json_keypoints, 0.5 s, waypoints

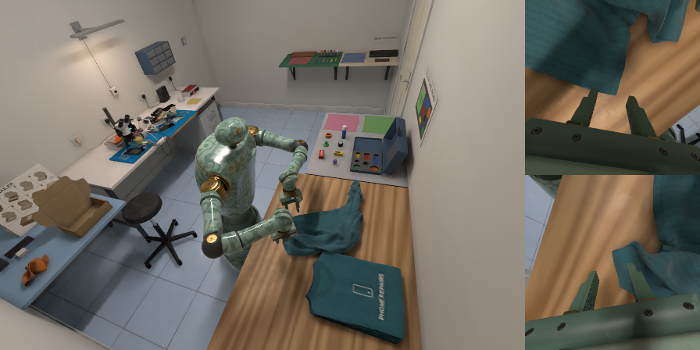R 452 -280 877, -14 16 -98, 78 63 0, 45. L 453 -100 870, 10 -14 -98, -82 -57 0, 45. Base. Camera 722 -871 1884, -35 66 -67, 93 35 -14
{"right": {"points": [469.0, -299.5, 993.9, 427.2, -300.1, 876.9, 477.5, -259.4, 876.6]}, "left": {"points": [441.6, -82.5, 988.1, 426.3, -118.2, 870.0, 479.9, -81.4, 869.8]}, "base": [0.0, 0.0, 0.000]}

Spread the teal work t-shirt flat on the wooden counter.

{"right": {"points": [470.0, -291.7, 964.5, 430.9, -289.8, 847.4, 475.9, -253.7, 847.2]}, "left": {"points": [447.1, -87.0, 960.1, 433.1, -121.9, 842.0, 484.2, -86.9, 841.9]}}
